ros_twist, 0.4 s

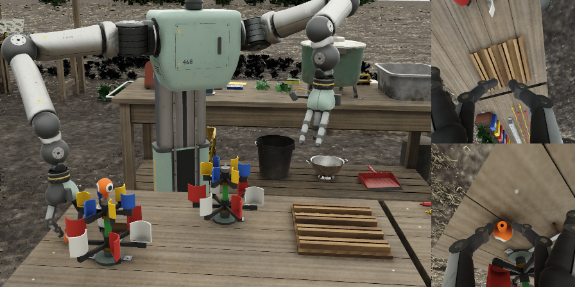R 362 -513 877, 15 5 -99, -31 95 0, 29, tips 0 -25 145, 23 103 129, 0 22 147, -23 101 130. L 555 204 1134, 1 0 -100, -64 77 -1, 18, tips 0 18 145, 23 -102 129, 0 -17 147, -23 -101 131. Base. Camera 1661 -599 1550, -87 37 -31, 39 92 1

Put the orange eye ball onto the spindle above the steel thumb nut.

right_twist: {linear: {x: 0.000, y: 0.000, z: 0.000}, angular: {x: 0.00, y: 0.00, z: 0.00}}
right_gripper: {position: 0.013}
right_thumb: {thumb_x: 0.000, thumb_y: 0.015, thumb_z: 0.000}
right_index: {index_x: 0.000, index_y: 0.000, index_z: 0.000}
right_middle: {middle_x: 0.000, middle_y: -0.020, middle_z: 0.000}
right_ring: {ring_x: 0.000, ring_y: 0.000, ring_z: 0.000}
left_twist: {linear: {x: 0.000, y: 0.000, z: 0.000}, angular: {x: 0.00, y: 0.00, z: 0.00}}
left_gripper: {position: 0.018}
left_thumb: {thumb_x: 0.000, thumb_y: 0.000, thumb_z: 0.000}
left_index: {index_x: 0.000, index_y: 0.000, index_z: 0.000}
left_middle: {middle_x: 0.000, middle_y: 0.000, middle_z: 0.000}
left_ring: {ring_x: 0.000, ring_y: 0.000, ring_z: 0.000}
cmd_vel: {linear: {x: 0.000, y: 0.000}, angular: {z: 0.000}}
